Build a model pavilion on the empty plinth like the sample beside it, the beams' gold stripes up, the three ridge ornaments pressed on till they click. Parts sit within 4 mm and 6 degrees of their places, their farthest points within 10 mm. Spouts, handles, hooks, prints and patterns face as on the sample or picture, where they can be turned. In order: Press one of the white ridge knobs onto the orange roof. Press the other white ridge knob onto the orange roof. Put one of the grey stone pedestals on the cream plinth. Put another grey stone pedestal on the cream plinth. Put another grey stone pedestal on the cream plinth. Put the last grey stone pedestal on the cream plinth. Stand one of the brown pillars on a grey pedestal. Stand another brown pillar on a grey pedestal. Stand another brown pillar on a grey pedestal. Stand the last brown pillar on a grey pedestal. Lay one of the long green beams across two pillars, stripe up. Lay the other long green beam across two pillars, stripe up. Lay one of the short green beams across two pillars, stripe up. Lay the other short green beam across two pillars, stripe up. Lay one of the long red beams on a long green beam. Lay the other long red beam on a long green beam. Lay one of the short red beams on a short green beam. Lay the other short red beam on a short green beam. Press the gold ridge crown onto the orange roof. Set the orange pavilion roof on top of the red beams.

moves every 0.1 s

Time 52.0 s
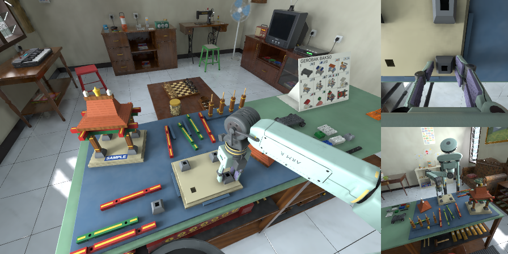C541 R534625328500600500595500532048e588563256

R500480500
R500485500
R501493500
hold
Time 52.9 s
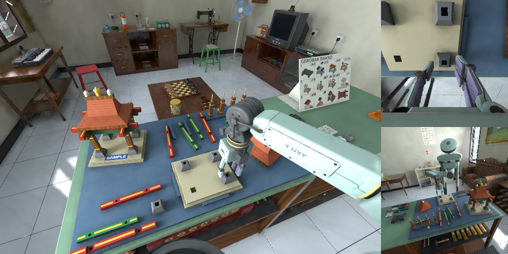C541 R534619328500600500595500532048e587560255

B500489508
B500485512
B500481515
B501478518
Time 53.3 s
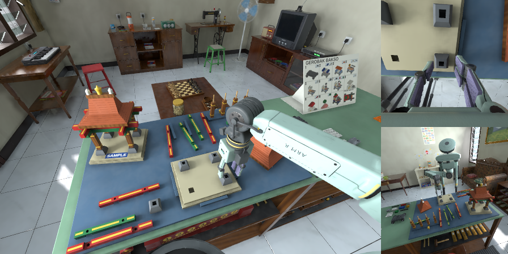C541 R534619328500600500595500532048e587560255

B501474520
B501471522
B501468525
B501466527
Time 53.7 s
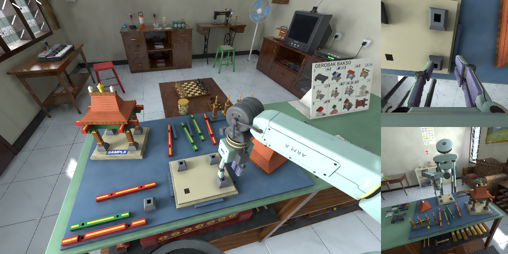C541 R534619329500600500595500532048e586560254

B501464529
B502462530
B502460532
B502458533
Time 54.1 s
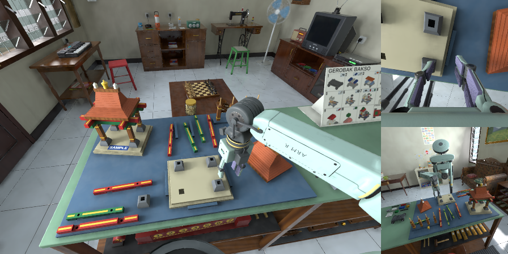C541 R534619328500600500595500532048e586560254

B502456535
B502455536
B502456535
B502455536
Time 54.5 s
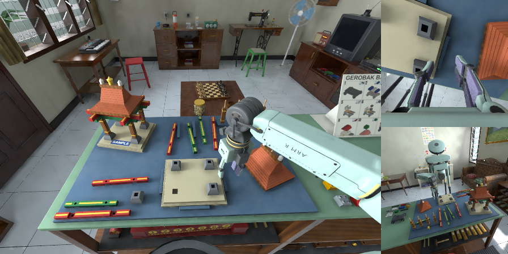C541 R534619329500600500595500532048e586560254

B502455536
B502456535
B502457534
B502457534
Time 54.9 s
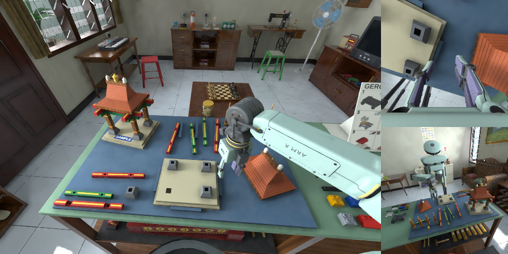C541 R534619328500600500595500532048e586560254

B502459532
B501460532
B501463529
B501465528
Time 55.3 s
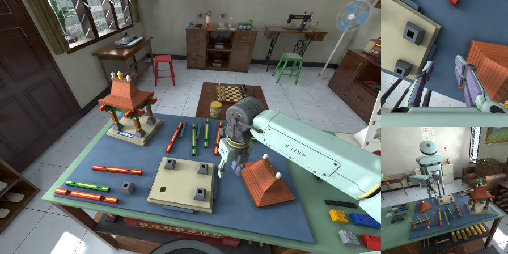C541 R534619329500600500595500532048e586560255

B501468526
B501470524
B501473521
B501476518
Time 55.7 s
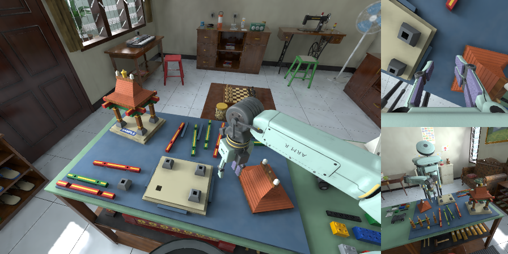C541 R534619328500600500595500532048e586560255

B501480516
B501484513
B500487511
B500491507
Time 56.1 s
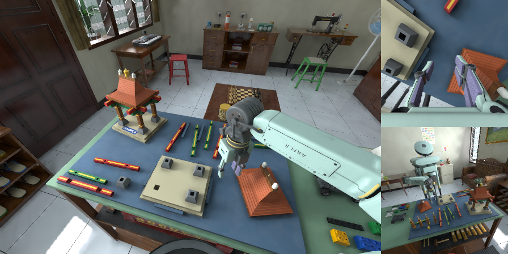C541 R534619328500600500595500532048e587560255

B500495504
hold
hold
hold
hold
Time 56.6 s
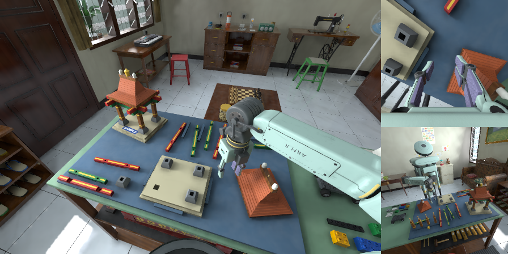C541 R534619328500600500595500532048e587560255

R495491500500498500506
R487482500500496500500
R474484500500493500500
R461493500500489500500
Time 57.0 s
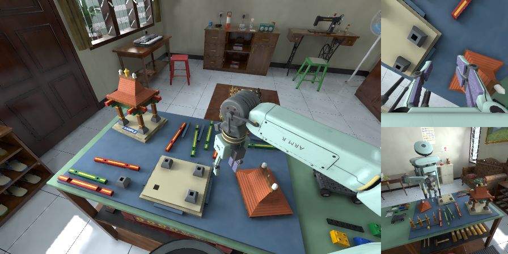C541 R528614329500600500593500538054e586557259

R452499499500486500500
R446501498500484500500
R445502498500484500500
R444502498500484501500
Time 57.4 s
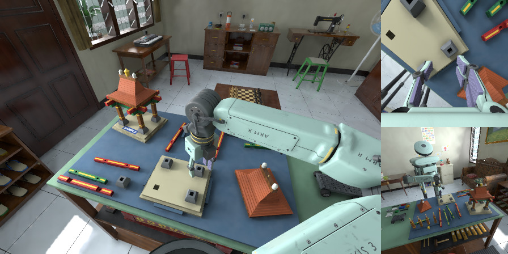C541 R506614328501600500582499558054e581554277

R444502499500484501500
R444502499500483501500
R443502498500483500500
R444502498500484501500
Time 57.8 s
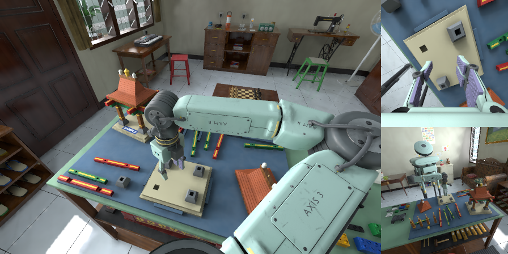C541 R482615327501600500565499576054e567551299

R443502499500484501500
R444502499500484501500
R444502498500484501500
R445502498500484501500e450504534
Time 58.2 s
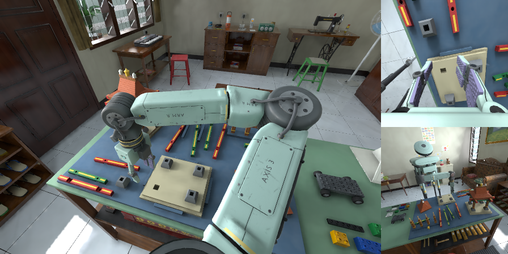C541 R457615327500600500545500589054e547549317

R451504499500485501500e454506528
R459508499500488501500e461507521
R473515499500492501500
R486520500501496501500
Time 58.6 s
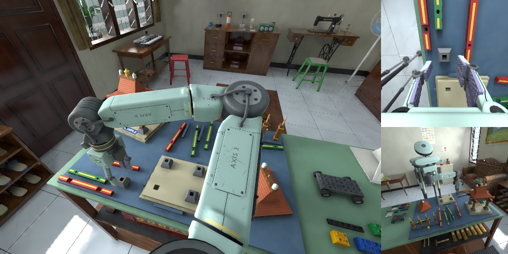C541 R440619326500600499528501596054e530552327

R496514501
R499505500
R500500500500500500500
hold
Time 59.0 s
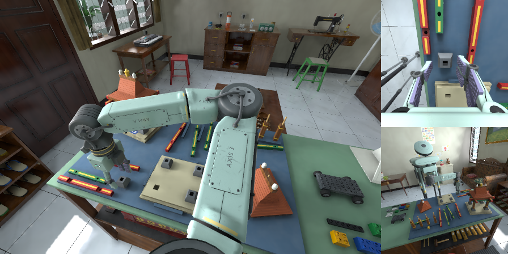C541 R438623326500600500527500596054e529554328

R501501500
R501508500
R501515500
R500518500
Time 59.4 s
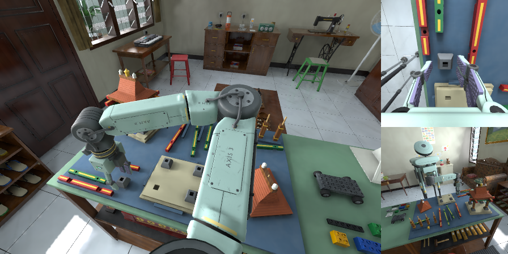C541 R439626326500600500527500596054e529555329

R501516500
R500509500
hold
R500500500
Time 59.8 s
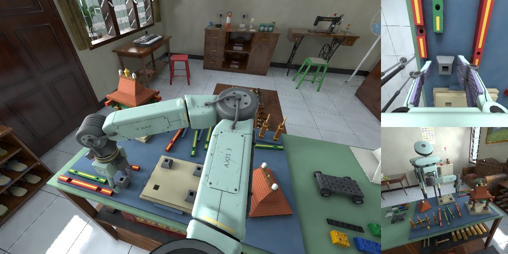C541 R439631326500600500527500596054e528557329

hold
R500500500499500500460
R500500500499500500460
R500500500500500500460
R500500500500500500460
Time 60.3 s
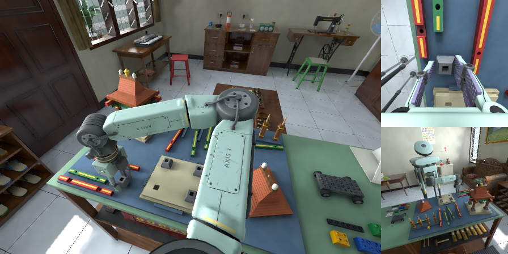C541 R439631326500600500527501596040e528558329

R500500500500500500460
hold
hold
hold
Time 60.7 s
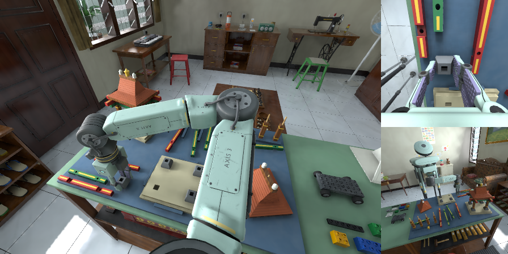C541 R439631326500600499527501596037e528558329

R501498500
R504490499
R510481498
R524477495
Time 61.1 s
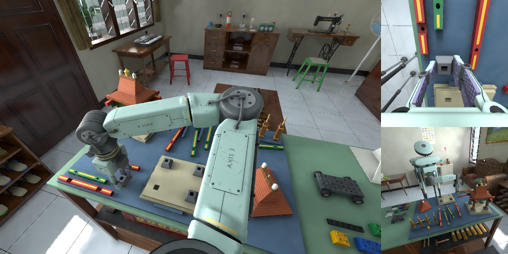C541 R441627326500600500527500596037e531555328

R538478492
R547479491
R549481491
R544490492
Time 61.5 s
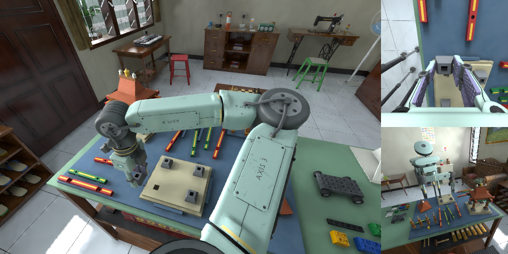C541 R459617322499600500527500596037e550552316

R535501494
R524513496
R513519498
R505514499
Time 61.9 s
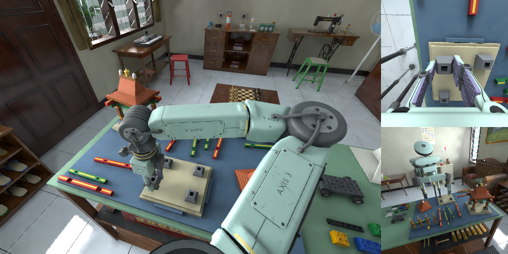C541 R470621320500600499527501596037e560555309

hold
Re501504501
hold
R500500500
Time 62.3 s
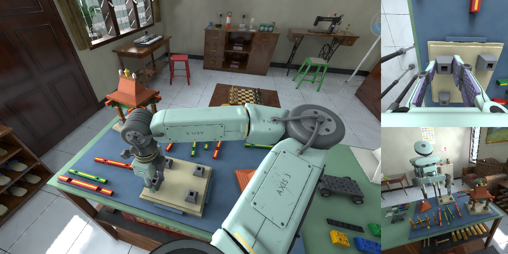C541 R470623320500600500527501596037e560556309

R500501500
R501504501500501500500
R501507502
R500508501
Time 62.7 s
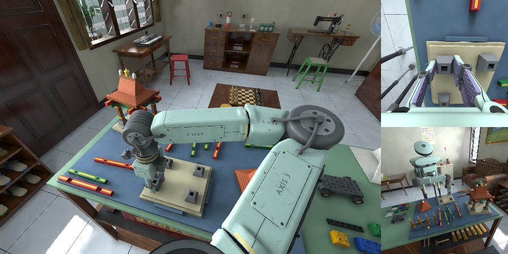C541 R471624320500600499528501596037e560557310

R500509500
R500510500
R500511500
R500509500
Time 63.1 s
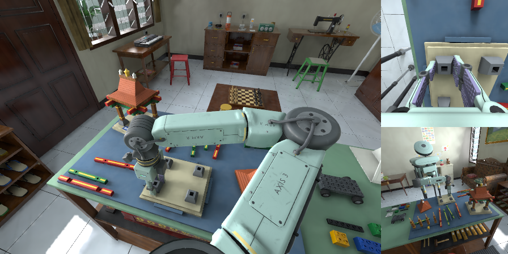C541 R471628321500600499528501596037e560559310

R500507500
R500504500
R500502500
hold
hold
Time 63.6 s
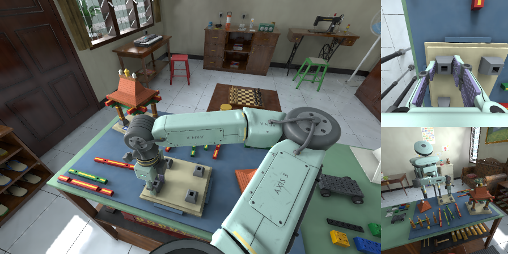C541 R471627321500600499528501596037e560559310

R500502500500500500511
hold
hold
hold
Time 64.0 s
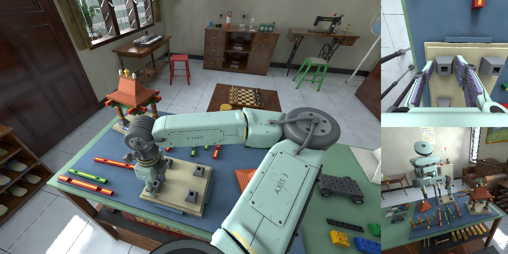C541 R471628320500600499528501596048e560559310

R500500500
hold
R500494500
R500482500
R504473501
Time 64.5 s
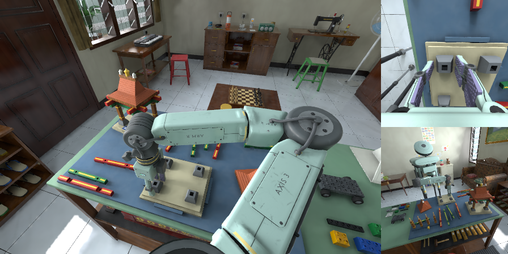C541 R471624320499600499528501596048e560557310

R512471504
R523476510
R536482516
R545487521
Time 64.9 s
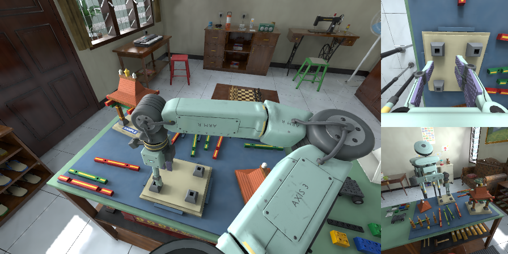C541 R480614324499600500528501596048e568555301

R549489523
R549489523
R550488523
R550488522
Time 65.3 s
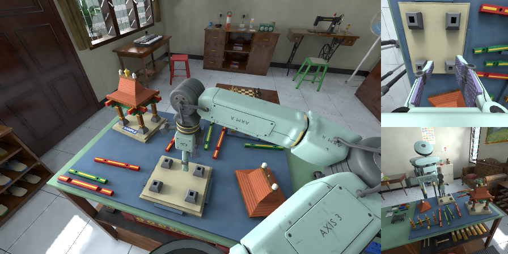C541 R499609333499600499528501596048e578558287

R549489523
R549489523e508495478
R551488524e505487479
R550487524e503489484
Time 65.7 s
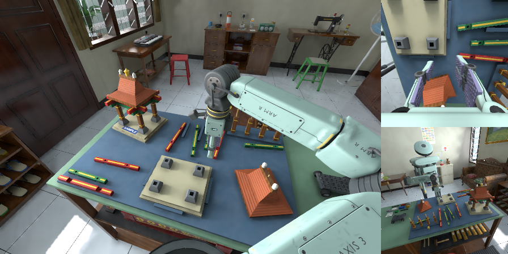C541 R523604344499600499528501596048e582557277

R550488524
R550489524
R551488524
R549488523501499499500
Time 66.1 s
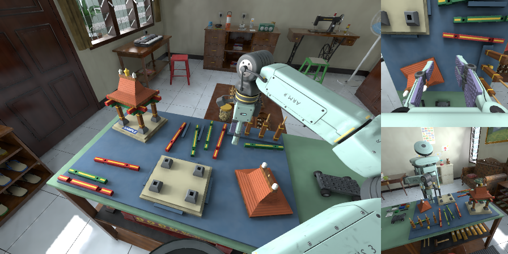C541 R544598354499600499528501596048e582556274

R548488522e495484501
R549488523e493481504
R549487524
R549488524
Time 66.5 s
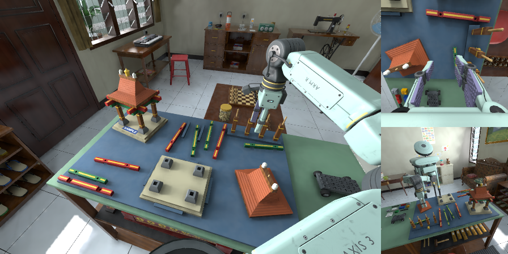C541 R566593363499600499527501596048e580552277

R549489524
R549488524
R550488525
R544492522
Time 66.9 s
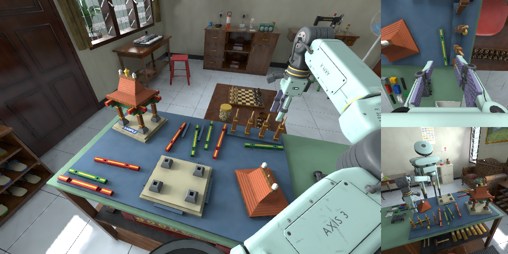C541 R587588373498600499527501596048e575551287

R538499520
R527508515
R515518510
R507518505
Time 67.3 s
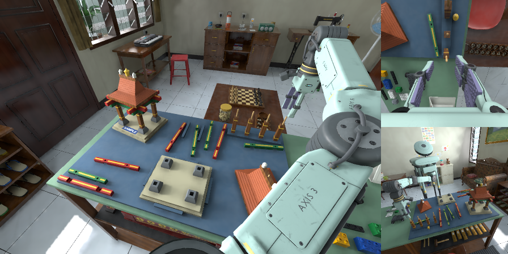C541 R600591379499600500527501596048e569553298

hold
R500502501
hold
hold
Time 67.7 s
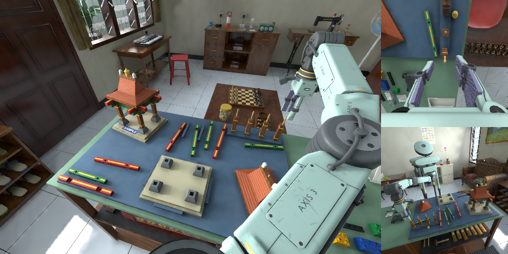C541 R600593379499600500527500596048e570554298

hold
R500512500500499500486
R500526500
R500539500
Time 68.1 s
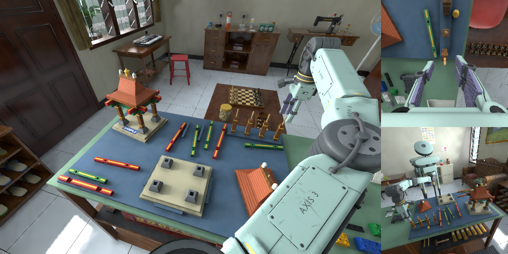C541 R600598380500600500526500597045e572557296

R500543500
R500536500
R499527500501499500500
R499514500
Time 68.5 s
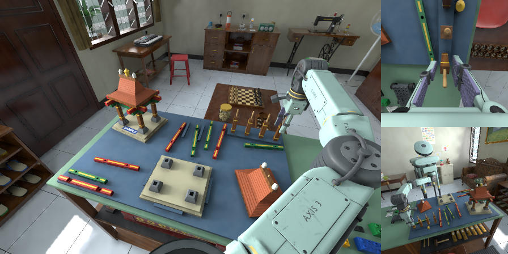C541 R600614379500600500526500597034e575564293

R500505500
hold
hold
R500500500500500500466
hold
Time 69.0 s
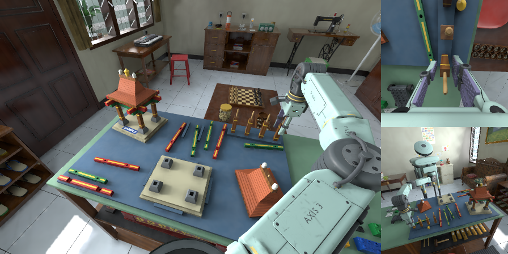C541 R600615380500600500525500597034e576565293

hold
hold
hold
hold
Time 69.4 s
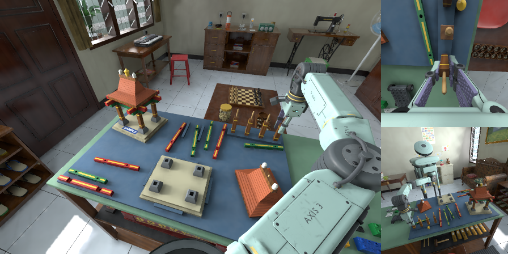C541 R600615380500600500525500597017e576565293

hold
hold
R500498500
R500490500
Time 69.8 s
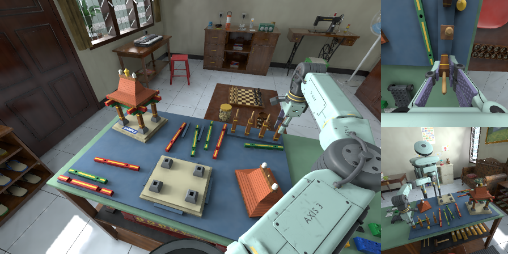C541 R600615379500600500525500597017e576565293

R499481499
R495476494
R490476487
R480483477
